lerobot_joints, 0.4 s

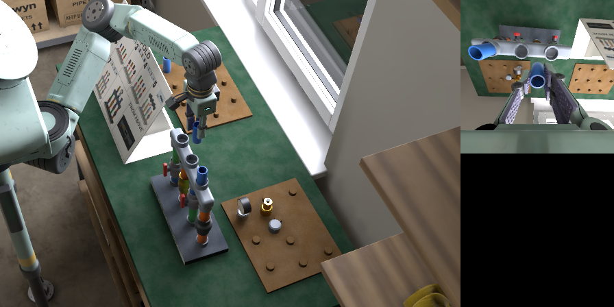R joints -48 118 61 108 54 105 105, 592 -108 1084, 2 1 -100, -4 100 0, 24. Torso joints 611. Base. Camera 121 -1113 2431, 30 53 -79, 91 -40 8
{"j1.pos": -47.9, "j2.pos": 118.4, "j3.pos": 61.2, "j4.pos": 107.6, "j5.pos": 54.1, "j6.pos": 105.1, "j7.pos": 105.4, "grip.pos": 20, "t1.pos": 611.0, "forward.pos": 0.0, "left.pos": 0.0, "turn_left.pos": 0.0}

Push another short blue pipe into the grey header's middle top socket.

{"j1.pos": -41.2, "j2.pos": 117.8, "j3.pos": 58.7, "j4.pos": 107.5, "j5.pos": 52.4, "j6.pos": 107.2, "j7.pos": 100.9, "grip.pos": 0, "t1.pos": 611.0, "forward.pos": -0.2, "left.pos": 0.2, "turn_left.pos": 0.0}
